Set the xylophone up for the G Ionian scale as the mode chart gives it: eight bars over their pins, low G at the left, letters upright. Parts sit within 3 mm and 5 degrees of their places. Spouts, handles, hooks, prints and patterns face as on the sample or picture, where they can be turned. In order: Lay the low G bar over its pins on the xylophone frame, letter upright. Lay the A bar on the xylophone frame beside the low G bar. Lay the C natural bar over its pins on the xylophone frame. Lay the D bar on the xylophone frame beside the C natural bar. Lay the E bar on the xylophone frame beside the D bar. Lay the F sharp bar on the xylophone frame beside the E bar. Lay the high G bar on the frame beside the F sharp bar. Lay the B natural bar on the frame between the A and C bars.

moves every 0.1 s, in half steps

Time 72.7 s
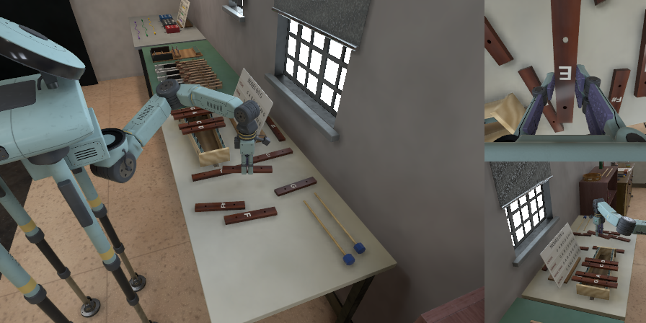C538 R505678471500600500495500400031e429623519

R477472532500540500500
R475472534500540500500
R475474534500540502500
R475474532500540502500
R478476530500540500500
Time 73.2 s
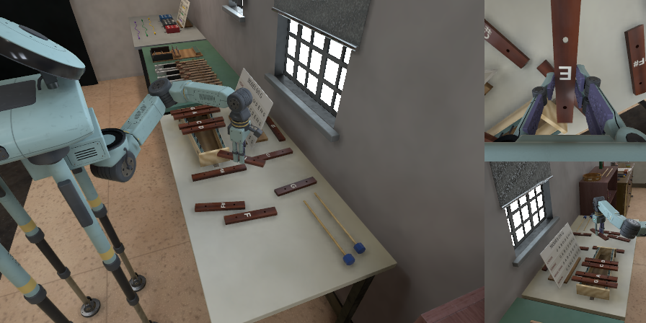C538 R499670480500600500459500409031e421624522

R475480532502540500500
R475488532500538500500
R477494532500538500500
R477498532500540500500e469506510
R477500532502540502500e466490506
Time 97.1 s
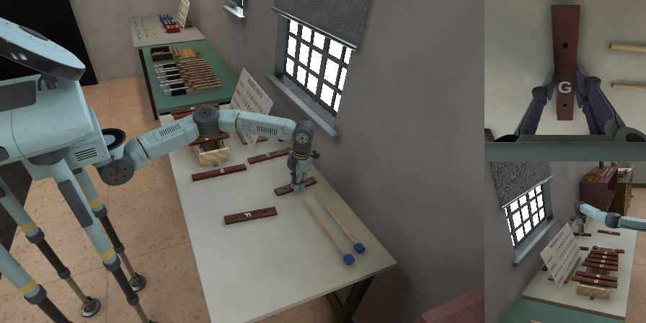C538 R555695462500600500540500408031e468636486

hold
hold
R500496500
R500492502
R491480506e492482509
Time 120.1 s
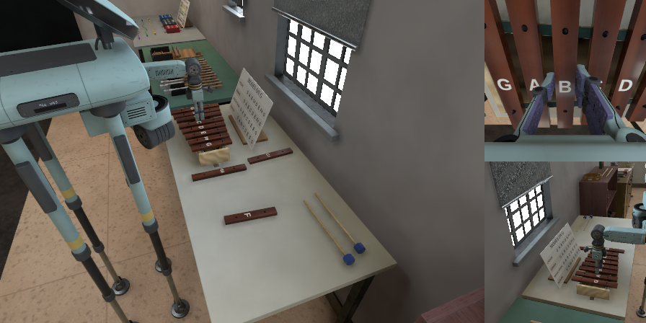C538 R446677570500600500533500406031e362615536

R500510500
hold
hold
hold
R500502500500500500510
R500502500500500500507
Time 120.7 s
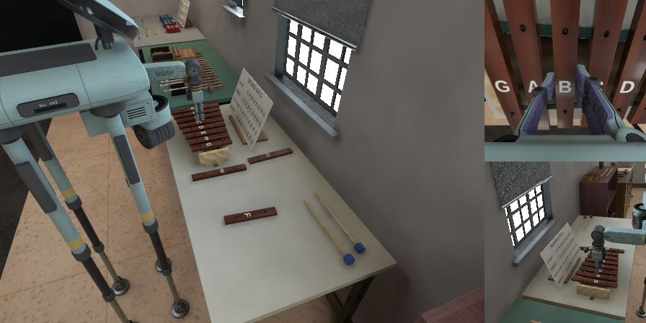C538 R446678570500600500533500406032e362616536

hold
hold
R500496500
R500490500
R500480502
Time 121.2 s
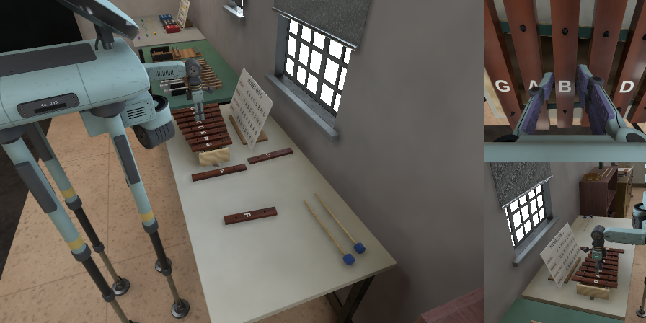C538 R446677570500600500533500406038e362615535

R500468502
R500468500
R500476498
R500486500
hold
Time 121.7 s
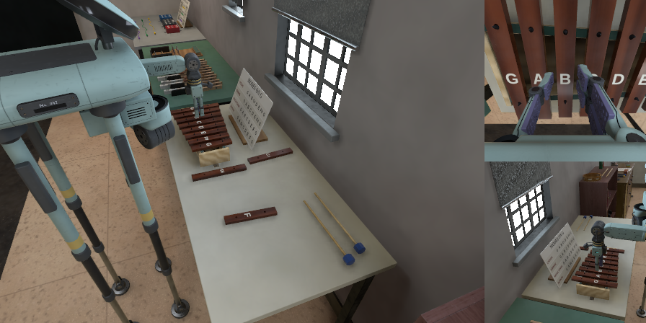C538 R446670570500600500533500406038e362612535

hold
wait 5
R498494500500500500540
R498484500500500500540
R500466500500500500540
R500452500500500500540
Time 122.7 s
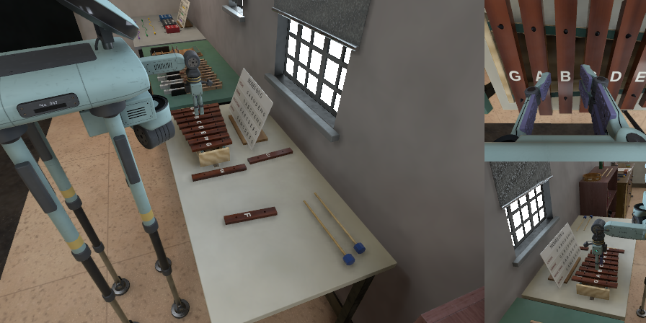C538 R445667570500600500533500406051e362611534

R500440500500500500540
R500434500500500500540
R500438500500500500540
R500446500500500500540
R500462500500500502534
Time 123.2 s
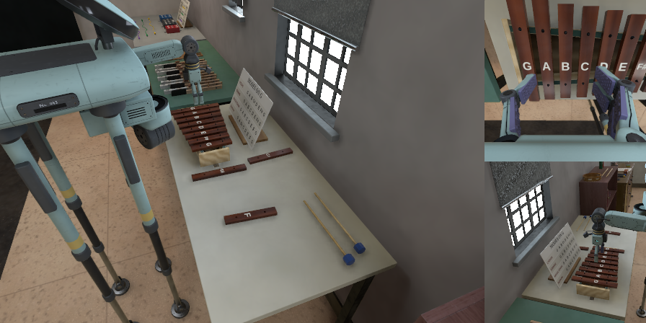C538 R445651570500600501533500406095e364604533

R502478500
R500490500
hold
hold
hold
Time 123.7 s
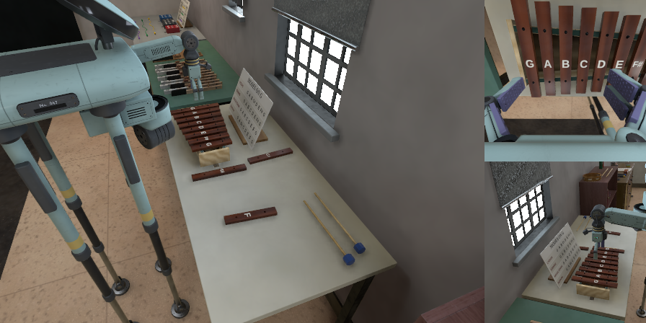C538 R445648570500600500533501406120e364602533

hold
hold
hold
hold
hold
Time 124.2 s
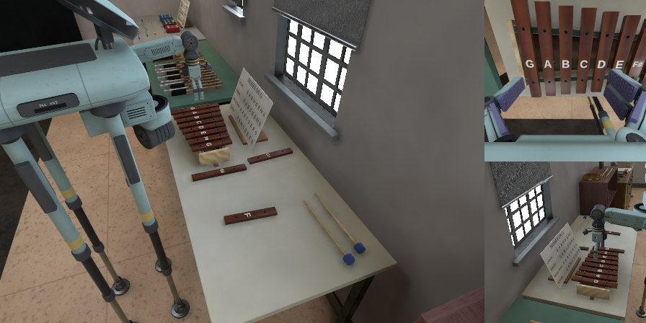C538 R445648570500600500533501406120e364602533

done
